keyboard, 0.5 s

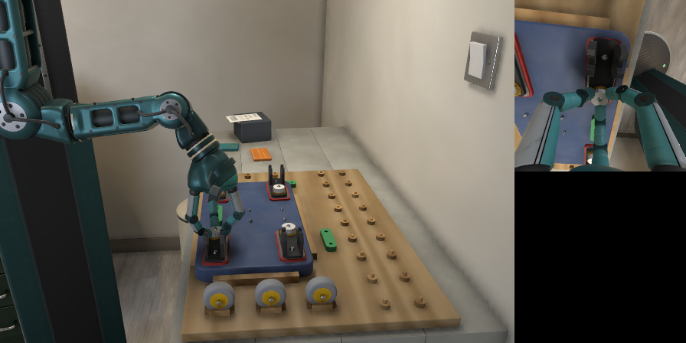R -89 447 757, 0 100 0, -93 0 36, 19, tips 0 -18 151, 15 9 151, -15 9 150. Base. Camera 1323, -1 40 92, 100 1 0

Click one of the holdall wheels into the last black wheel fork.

> a1 s1 e24 x16 thumb 0 1 -1 index 1 0 1
